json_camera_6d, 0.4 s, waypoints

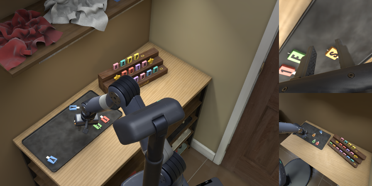R -285 179 1677, -27 53 80, -93 6 -36, 37. Base. Camera 1461, 4 -67 -74
{"arm": {"position": [-0.285, 0.179, 1.677], "rotation": [0.238, 0.847, -0.475, -0.932, 0.061, -0.358], "gripper": 0.037}, "base": [0.000, 0.000, 0.000]}

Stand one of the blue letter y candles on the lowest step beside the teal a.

{"arm": {"position": [-0.364, 0.247, 1.628], "rotation": [0.658, 0.724, -0.206, -0.694, 0.478, -0.538], "gripper": 0.037}, "base": [0.000, 0.000, 0.000]}
